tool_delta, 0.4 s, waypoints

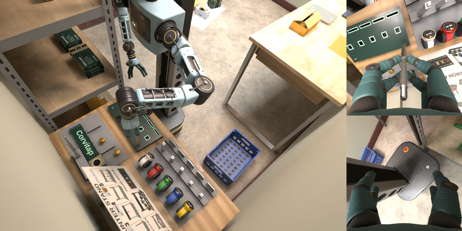R -156 1289 1140, 30 79 -53, -88 45 17, 112, tips 19 -66 131, 19 66 131, -19 66 131, -19 -66 131. L -102 835 433, 0 100 0, 31 0 -95, 8, tips 19 12 130, 19 -13 130, -19 -6 127, -19 6 128. Base. Camera 1880, 8 85 52, 100 -9 0

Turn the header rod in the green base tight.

R500500500500500500500t500500500i500500500m500500500r500500500 L502494500500500540492t499478489i500534477m500525483r500475483 B500500500
